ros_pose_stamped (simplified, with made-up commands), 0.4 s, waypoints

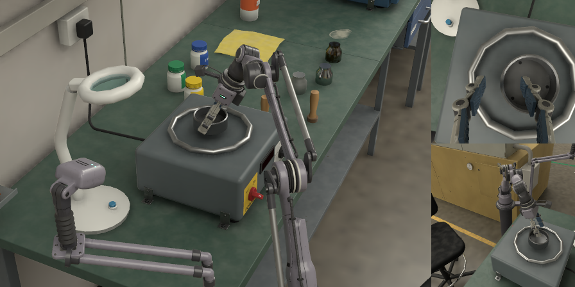R 584 160 1183, 15 41 -90, 92 -38 -1, 58. Camera -1029 309 2249, 81 -9 -58, -10 -99 0
pose: {position: {x: 0.5844, y: 0.1598, z: 1.1826}, orientation: {x: -0.810, y: -0.541, z: -0.183, w: 0.131}}
gripper: {position: 0.0577}

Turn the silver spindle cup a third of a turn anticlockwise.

pose: {position: {x: 0.5671, y: 0.1409, z: 1.2232}, orientation: {x: -0.810, y: -0.542, z: -0.184, w: 0.128}}
gripper: {position: 0.1057}
